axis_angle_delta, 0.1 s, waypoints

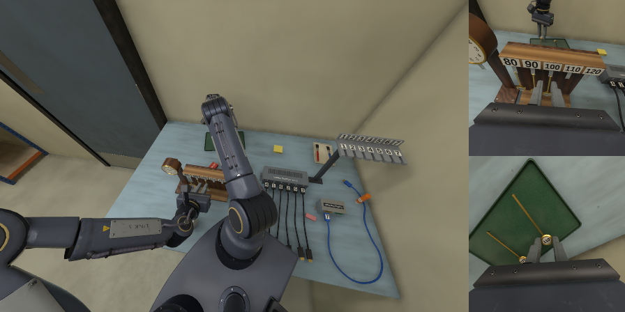R 541 -564 41, 1 -1 -100, 100 4 1, 23. L 296 -209 149, 41 -75 -51, -87 -49 1, 16. Base. Head -53 53. Camera 19 -62 740, 36 -48 -80, -79 -61 0

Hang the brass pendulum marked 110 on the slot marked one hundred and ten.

right position: 0.1 1.4 2.3; rotation: 0.42 -0.17 -0.89 4.5; gripper: 0.0
left position: 0.3 1.7 1.0; rotation: 0.08 0.57 0.82 5.0
base: 0.0 0.0 0.0
head: 0.8 -0.3
